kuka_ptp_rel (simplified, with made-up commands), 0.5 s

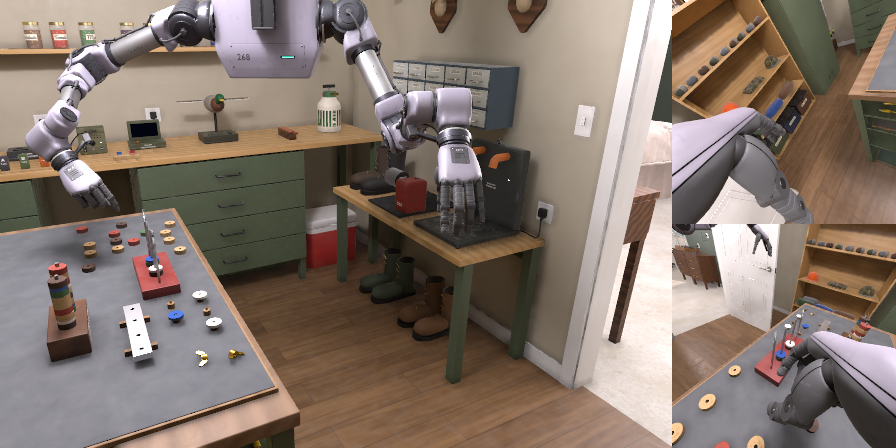R joints -27 70 107 107 -53 -38, 302 -396 166, -31 29 -91, 73 68 -4, 22, tips 15 21 124, 23 72 126, 5 44 74, -11 40 66, -27 38 59. L joints 24 25 91 25 -78 0, 592 424 254, 0 0 -100, -100 0 0, 96, tips 15 12 123, 26 -105 124, 5 -106 125, -16 -106 122, -40 -102 103. Torso joints 754. Base. Camera 1496 253 584, -93 -4 -36, -5 100 0

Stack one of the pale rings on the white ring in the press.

R: PTP_REL {A1 2.31, A2 -13.70, A3 -13.77, A4 -6.01, A5 -5.94, A6 -11.96}
R: GRIP(22.3)
L: PTP_REL {A1 0.01, A2 -0.05, A3 -0.03, A4 -0.03, A5 0.02, A6 -0.01}
